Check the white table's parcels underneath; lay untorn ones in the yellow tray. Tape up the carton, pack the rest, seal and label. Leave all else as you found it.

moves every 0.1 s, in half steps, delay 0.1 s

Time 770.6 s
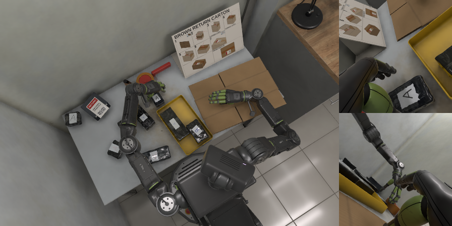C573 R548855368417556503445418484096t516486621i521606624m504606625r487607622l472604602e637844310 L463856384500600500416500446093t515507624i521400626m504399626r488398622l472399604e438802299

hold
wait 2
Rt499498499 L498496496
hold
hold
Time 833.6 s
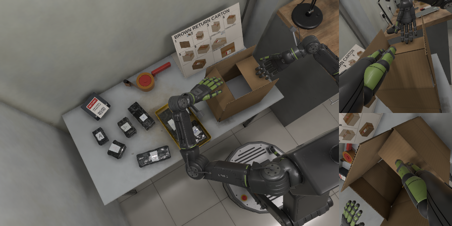C573 R595787387410497456489598515029t555604574i526643597m504652603r482645598l460623585e700799370 L532797355533594503434525429030t556396574i527356596m504347602r482355597l461377585e516792273

Rm497507491 L524548561533534510500
Rm497507491 L550562569521528496500
R504504500498500499500 L570564569513520489500
L583558563510512487500
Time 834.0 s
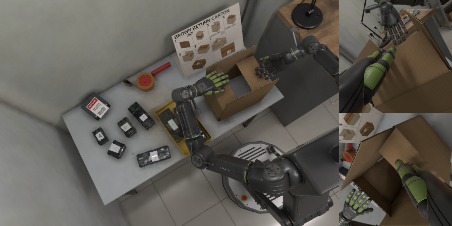C573 R595787387410496456489598515029t555604574i526643597m504654602r482645598l460623585e699800370 L539809369532593517419536454030t556396574i527356596m504347602r483354597l461377585e523796285

R505504499m497506491 L596552554508504486500
L601548546507500488500e546536525
L583546533504500493500t499500500
R503502499 L557546522502500497500t499500501
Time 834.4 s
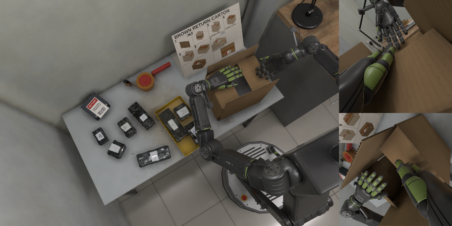C573 R595787387410496457488598515030t555604574i526643597m504655600r482645598l460623585e700800370 L559820381541589521421546459030t556396574i527356596m504347602r483355597l461377585e533804293

R503498499 L530546513t499500501
R506486501 L510542503t499500501
R519454504501498498500m498504493 L501526498
R528422503505494499500m499504494 L499512497
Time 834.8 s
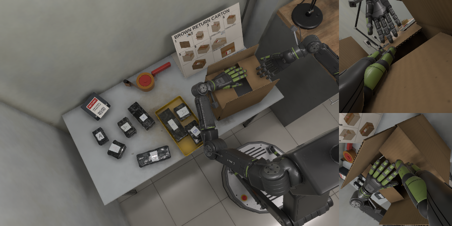C573 R596785387410496456489598514031t555604574i526643597m502657598r482645598l460623585e700799370 L565829384542588522422547460030t555396574i527356596m504346601r483355597l461377585e538808295

R530422485520476498500m502500500
R528440465534458497500m502499502 Li500501501
R523454449543448498500m502498502 Lm500501502r500501501
R522460439549442496500m501499501
